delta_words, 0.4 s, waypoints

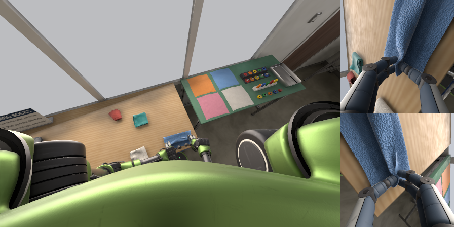R 168 982 206, -20 77 61, -2 -62 78, 0, tips 0 -10 145, 12 9 146, -12 6 147. L -15 981 150, -20 76 61, 39 64 -66, 0, tips 0 10 145, 12 -7 147, -12 -7 147. Base. Head -5 66. Camera 1821, 0 91 41, 100 0 0

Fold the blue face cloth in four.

R up 3 away 4 tipnear 3 tipright 1 open 29t500484501i500516501m500518499 L left 2 up 3 away 3 tipnear 3 tipright 1 open 26t500515501i500483499m500483499 B500500500 E500500
